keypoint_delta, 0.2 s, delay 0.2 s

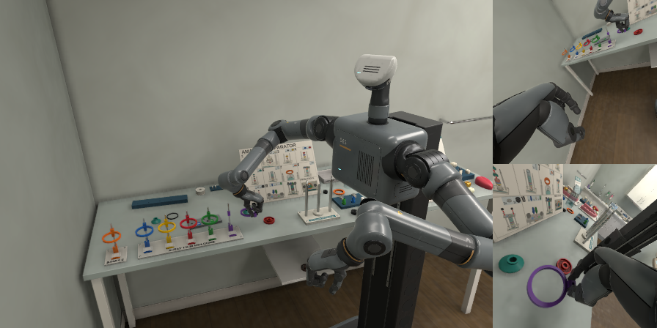R -1 835 1374, 2 100 2, 97 -2 23, 0, tips 15 36 123, 24 57 125, 6 45 63, -14 43 57. L 166 646 703, 0 100 0, 87 0 -49, 13, tips 17 -26 123, 25 -67 125, 6 -44 75, -13 -41 67. Base. Camera 1754, -2 40 92, 100 4 0

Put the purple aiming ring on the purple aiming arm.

R500500500t510528489i498473486m500500500r500500500 L500500500496500502504500498t500500500i500500500m500500500r500500499 B498500498
